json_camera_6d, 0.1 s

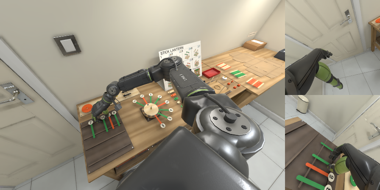R -237 144 629, -6 69 72, -88 31 -36, 18, tips 15 31 124, 24 63 125, 6 63 125, -10 40 66, -22 39 59. L -570 304 77, 0 67 74, 66 56 -51, 96, tips 15 12 123, 21 -106 124, 4 -106 125, -13 -107 122, -28 -104 102. Base. Head -41 48. Camera 606, 0 -67 -74
{"right": {"position": [-0.237, 0.144, 0.629], "rotation": [0.474, 0.654, -0.590, -0.879, 0.309, -0.364], "gripper": 0.018, "thumb": [0.015, 0.031, 0.124], "index": [0.024, 0.063, 0.125], "middle": [0.006, 0.063, 0.125], "ring": [-0.010, 0.040, 0.066], "little": [-0.022, 0.039, 0.059]}, "left": {"position": [-0.570, 0.304, 0.077], "rotation": [0.754, -0.488, 0.439, 0.656, 0.560, -0.506], "gripper": 0.096, "thumb": [0.015, 0.012, 0.123], "index": [0.021, -0.106, 0.124], "middle": [0.004, -0.106, 0.125], "ring": [-0.013, -0.107, 0.122], "little": [-0.028, -0.104, 0.102]}, "base": [0.000, 0.000, 0.000], "head": [-0.717, 0.837]}

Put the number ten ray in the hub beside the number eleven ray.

{"right": {"position": [-0.237, 0.145, 0.631], "rotation": [0.474, 0.654, -0.590, -0.879, 0.309, -0.364], "gripper": 0.018, "thumb": [0.015, 0.030, 0.125], "index": [0.024, 0.064, 0.126], "middle": [0.006, 0.063, 0.126], "ring": [-0.010, 0.040, 0.066], "little": [-0.021, 0.039, 0.059]}, "left": {"position": [-0.570, 0.304, 0.077], "rotation": [0.754, -0.488, 0.439, 0.656, 0.560, -0.506], "gripper": 0.096, "thumb": [0.015, 0.012, 0.123], "index": [0.021, -0.106, 0.124], "middle": [0.004, -0.106, 0.125], "ring": [-0.013, -0.107, 0.122], "little": [-0.028, -0.104, 0.102]}, "base": [0.000, 0.000, 0.000], "head": [-0.716, 0.837]}
